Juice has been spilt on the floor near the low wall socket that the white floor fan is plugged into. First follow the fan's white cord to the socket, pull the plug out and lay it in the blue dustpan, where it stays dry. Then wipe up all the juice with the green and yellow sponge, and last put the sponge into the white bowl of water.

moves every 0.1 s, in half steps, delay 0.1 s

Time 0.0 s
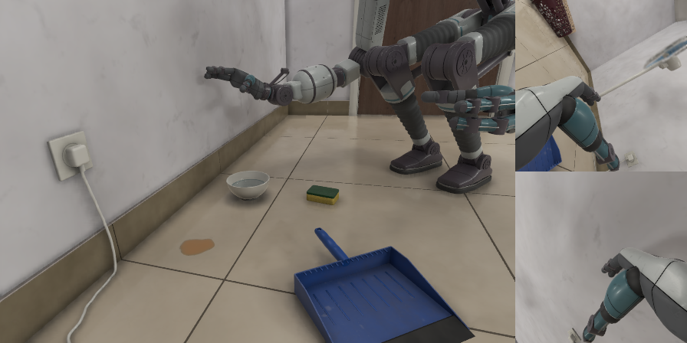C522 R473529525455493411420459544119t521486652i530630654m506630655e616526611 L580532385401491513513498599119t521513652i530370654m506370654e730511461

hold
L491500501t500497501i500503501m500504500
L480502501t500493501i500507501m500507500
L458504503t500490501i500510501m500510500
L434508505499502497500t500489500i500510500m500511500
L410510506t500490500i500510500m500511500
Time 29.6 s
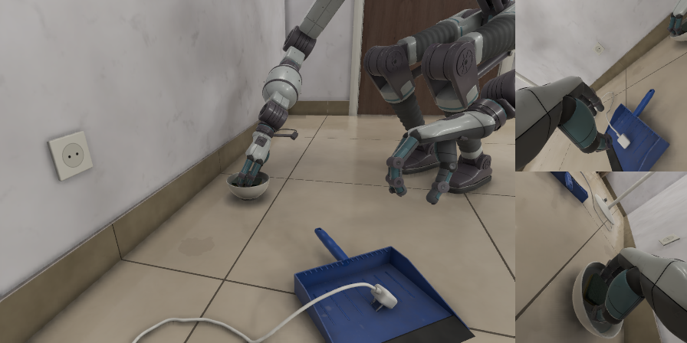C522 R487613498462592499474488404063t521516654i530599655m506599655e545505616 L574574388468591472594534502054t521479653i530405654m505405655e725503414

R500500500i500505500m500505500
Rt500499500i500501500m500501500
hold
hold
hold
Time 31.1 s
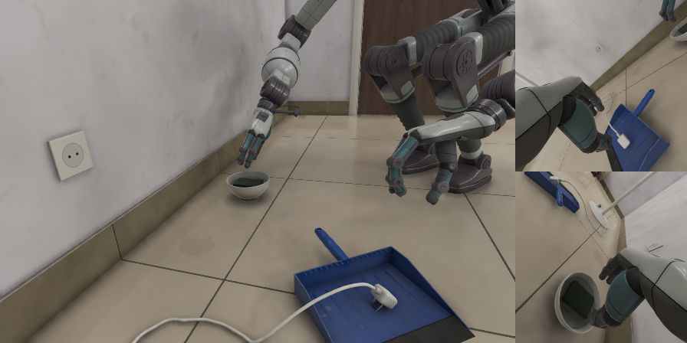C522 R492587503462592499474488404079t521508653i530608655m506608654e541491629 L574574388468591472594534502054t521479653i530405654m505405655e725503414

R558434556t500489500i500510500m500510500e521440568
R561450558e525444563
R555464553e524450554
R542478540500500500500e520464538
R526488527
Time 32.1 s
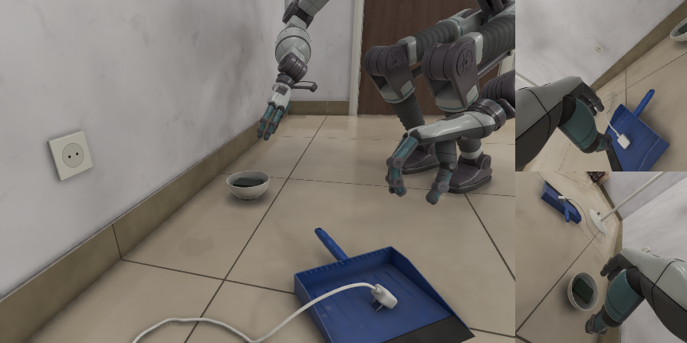C522 R507574517462592499474488404100t521497653i530618655m506618654e548476645 L573574388468591472594534502054t521479653i530405654m505405655e725503414

R500500500
hold
hold
hold
hold
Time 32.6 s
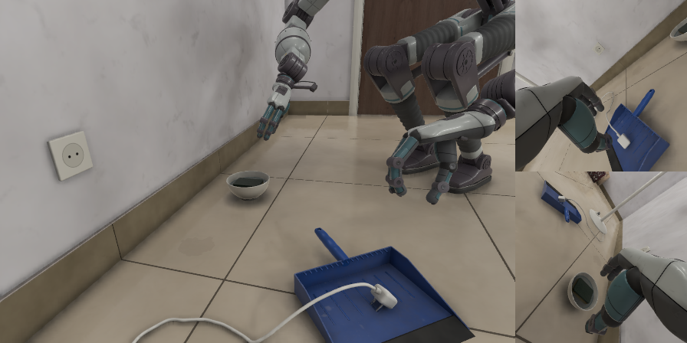C522 R507574517462592499474488404100t521497653i530618655m506618654e548476645 L574574388468591472594534502054t521479653i530405654m505405655e725503414

hold
hold
hold
hold
hold
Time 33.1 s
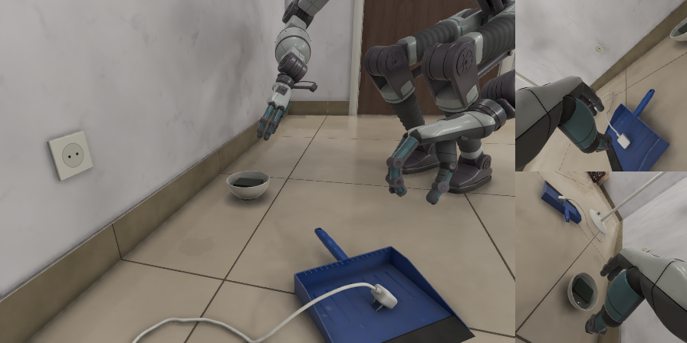C522 R507574517462592499474488404100t521497653i530618655m506618654e548476645 L574574388468591472594534502054t521479653i530405654m505405655e725503414

hold
hold
hold
hold
hold
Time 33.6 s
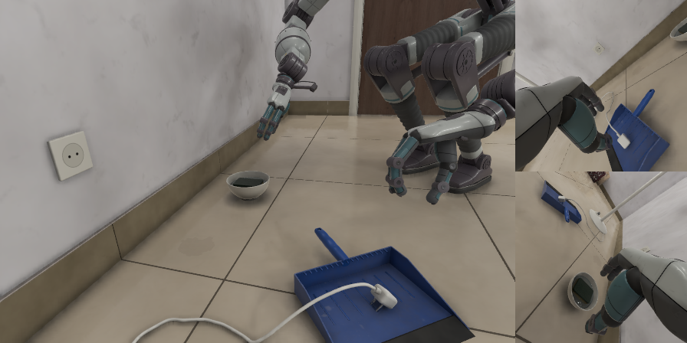C522 R507574517462592499474488404100t521497653i530618655m506618654e548476645 L574574388468591472594534502054t521479653i530405654m505405655e725503414

done
